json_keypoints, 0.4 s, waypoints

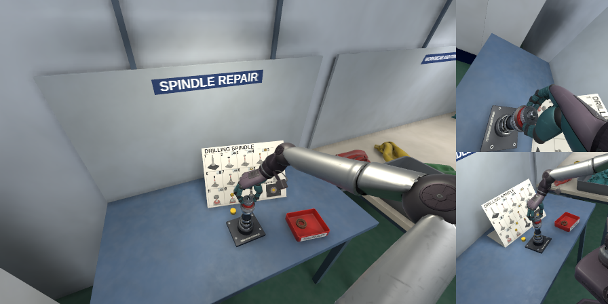R 499 121 206, -1 -1 -100, -3 100 -1, 32, tips 14 23 124, 24 70 125, 6 70 125, -10 41 57, -22 41 51. Base. Camera 30 160 765, 81 7 -58, 8 -100 0
{"arm": {"points": [499.9, 122.2, 326.2, 499.4, 94.7, 206.5, 497.6, 147.0, 206.0], "thumb": [14.1, 22.6, 124.2], "index": [24.4, 69.7, 125.4], "middle": [6.1, 70.2, 124.7], "ring": [-9.7, 41.4, 56.7], "little": [-21.7, 41.4, 51.2]}, "base": [0.0, 0.0, 0.000]}

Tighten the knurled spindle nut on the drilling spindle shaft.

{"arm": {"points": [500.0, 120.9, 325.7, 484.2, 108.8, 205.9, 512.6, 133.5, 205.5], "thumb": [19.0, 59.6, 110.1], "index": [21.2, 49.5, 119.2], "middle": [5.7, 52.5, 117.8], "ring": [-10.7, 42.6, 55.5], "little": [-21.5, 41.8, 50.7]}, "base": [-0.1, 0.1, 0.000]}
